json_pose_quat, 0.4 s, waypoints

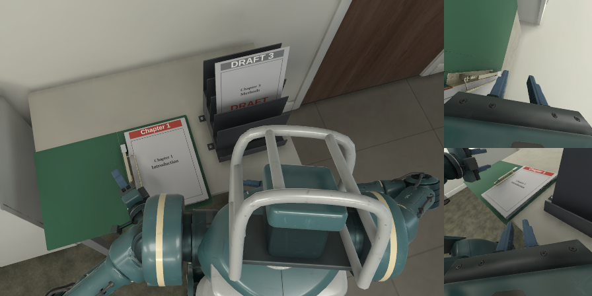R 255 19 82, 29 82 -50, 94 -33 -1, 20. L 279 384 110, 80 55 -23, 20 12 97, 40. Base. Camera -75 139 1235, 37 -5 -93, -2 -100 5
{"right": {"position": [0.255, 0.019, 0.082], "rotation": [0.290, -0.709, -0.499, -0.406], "gripper": 0.020}, "left": {"position": [0.279, 0.384, 0.110], "rotation": [0.286, 0.371, 0.691, 0.550], "gripper": 0.040}, "base": [0.000, 0.000, 0.000]}

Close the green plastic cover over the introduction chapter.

{"left": {"position": [0.135, 0.421, 0.058], "rotation": [0.253, 0.295, 0.688, 0.613]}}
